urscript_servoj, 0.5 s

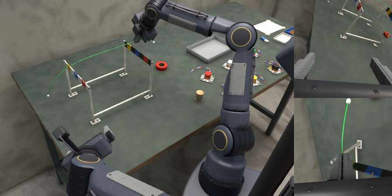R joints 47 15 43 70 -46 66 117, 523 -492 202, 45 -32 -84, -70 46 -55, 1. L joints -15 1 -5 107 37 45 133, 451 75 192, 42 -73 -54, -63 -66 41, 110. Torso joints 379. Camera 168 482 778, 22 -72 -66, -95 -32 4
servoj([0.8260, 0.2602, 0.7514, 1.2294, -0.7946, 1.1514, 2.0433]) # right
rq_move(252) # right
servoj([-0.2603, 0.0228, -0.0926, 1.8733, 0.6448, 0.7786, 2.3216]) # left
rq_move(0) # left
set_torso([0.379])

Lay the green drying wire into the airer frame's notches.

servoj([0.8520, 0.2517, 0.7518, 1.2383, -0.7643, 1.1350, 2.0246]) # right
rq_move(249) # right
